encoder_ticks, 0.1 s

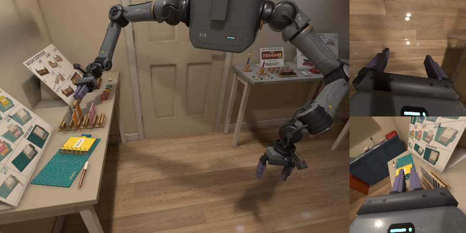R joints -19 88 -36 88 40 21 -83, 480 -551 928, 91 33 -24, 28 -94 -22, 16. L joints 16 55 -36 98 -68 -35 -51, 413 355 746, 15 -5 -99, 42 -90 11, 94. Torso joints 426. Base. Camera 1033 215 1361, -76 -35 -55, -42 91 1
1830,3050,1637,3054,2504,2282,1104,16,2235,2675,1643,3160,1271,1653,1469,94,426,0,0,2048

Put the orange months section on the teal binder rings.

1849,3052,1643,2989,2443,2392,1051,16,2236,2674,1643,3160,1271,1653,1469,94,426,0,0,2048
